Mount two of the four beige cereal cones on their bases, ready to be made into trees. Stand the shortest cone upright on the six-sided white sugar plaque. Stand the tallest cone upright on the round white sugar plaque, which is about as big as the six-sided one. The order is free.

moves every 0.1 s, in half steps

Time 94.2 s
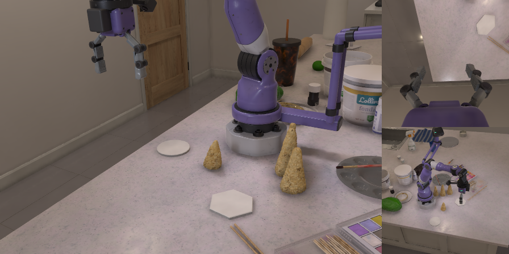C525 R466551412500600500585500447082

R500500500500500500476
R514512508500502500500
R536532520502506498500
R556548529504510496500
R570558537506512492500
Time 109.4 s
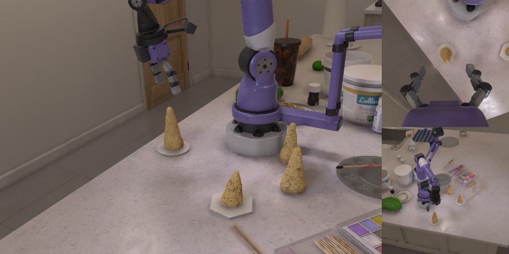C525 R483571458521597512546501411082

R502474500
R500492498
hold
hold
hold
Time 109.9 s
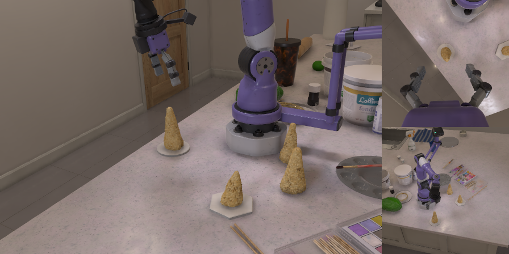C525 R483568458522597512546501411082

hold
hold
hold
hold
hold
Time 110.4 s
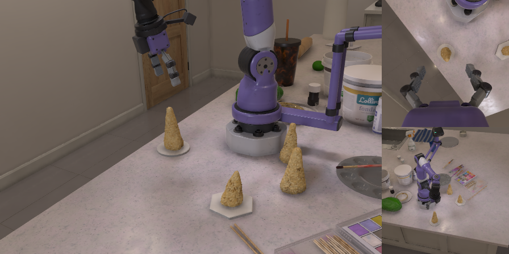C525 R483568458522597512546501411082

hold
hold
hold
hold
hold
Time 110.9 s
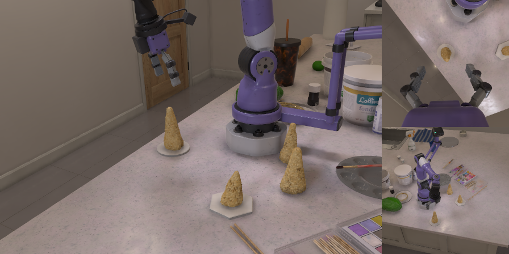C525 R483568458522597512546501411082

done
